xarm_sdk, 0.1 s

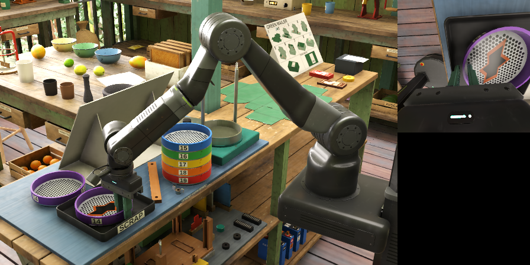R 500 399 43, 0 0 -100, 100 -7 0, 17. Camera -261 1218 796, 49 -77 -42, -84 -54 0
arm.set_servo_cartesian([500.4, 399.2, 43.4, -179.9, 0.2, 86.1])
arm.set_gripper_position(135)

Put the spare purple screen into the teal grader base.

arm.set_servo_cartesian([500.5, 399.7, 49.2, -179.9, 0.2, 86.1])
